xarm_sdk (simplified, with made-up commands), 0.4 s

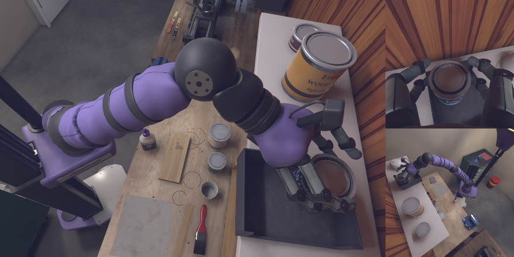R 428 -616 633, 47 -78 -42, -86 -51 0, 64, tips 18 -40 147, 18 40 147, -18 41 147, -18 -41 147. Camera 181 -572 949, 30 38 -87, 84 -55 5
arm.set_servo_cartesian([428.4, -616.2, 633.5, 179.9, -64.9, -58.9])
arm.set_gripper_position(430)
arm.move_thumb(18.4, -40.2, 147.0)
arm.move_index(18.4, 39.6, 146.7)
arm.move_middle(-18.4, 40.6, 146.6)
arm.move_ring(-18.4, -41.1, 146.6)

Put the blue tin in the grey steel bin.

arm.set_servo_cartesian([435.8, -621.6, 615.1, 179.9, -65.0, -58.9])
arm.set_gripper_position(433)
arm.move_thumb(18.4, -40.4, 147.0)
arm.move_index(18.4, 39.9, 146.7)
arm.move_middle(-18.4, 19.6, 143.6)
arm.move_ring(-18.4, -20.2, 143.6)
